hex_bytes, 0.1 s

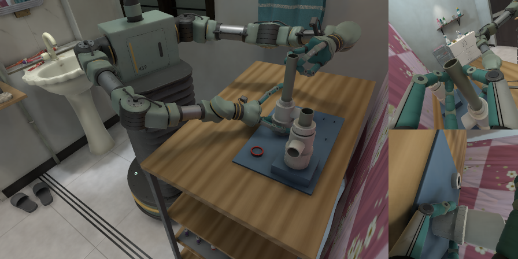R 254 557 728, 95 30 10, 31 -80 -52, 111, tips 0 -3 142, 96 55 128, -67 38 147. L 269 334 685, -83 6 -56, -56 -5 83, 22, tips 0 28 146, 7 -12 141, -6 -13 141. Base. Camera 1399, -7 63 78, 99 10 0

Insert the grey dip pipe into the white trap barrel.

7FF8017FC80080080053580080080080080080080080080075B7FA7FF7FD820802F43800800800800800800800800800800800800
